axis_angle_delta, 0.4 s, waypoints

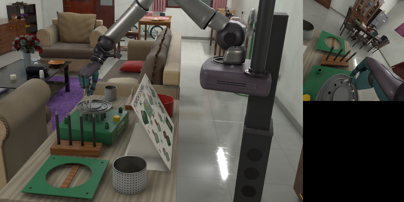R 624 170 211, 2 6 -100, 32 95 6, 0, tips 16 38 125, 17 55 126, 6 44 65, -10 42 57, -22 42 52. Base. Camera -37 1343 666, 29 -89 -35, -95 -31 3

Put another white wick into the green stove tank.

position: -0.1 -0.2 -1.2; rotation: -0.19 -0.98 -0.01 1.1; thumb: 0.2 0.9 -0.3; index: 0.1 -1.0 -0.3; middle: 0.0 0.0 0.0; ring: 0.0 0.0 0.1; little: 0.0 0.0 0.0
base: 0.0 0.0 0.0
